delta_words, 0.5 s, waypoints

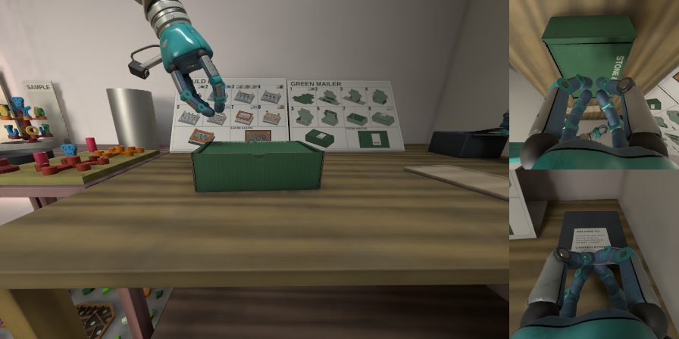R 698 31 484, 9 39 92, 69 64 -34, 0, tips 0 -6 117, 8 0 118, 0 6 117, -6 0 118. L -77 -16 338, 41 91 5, -68 26 69, 12, tips 0 13 123, 12 0 123, 0 -13 123, -13 0 123. Base. Head 0 17. Camera 125, 0 30 95, 100 0 0

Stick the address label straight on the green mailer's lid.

R up 35 near 18 tipaway 0t500511492i479500484m500480485r520500484 L right 0 tipaway 0 close 1t500500500i500500500m500501500r500500500 B500500500
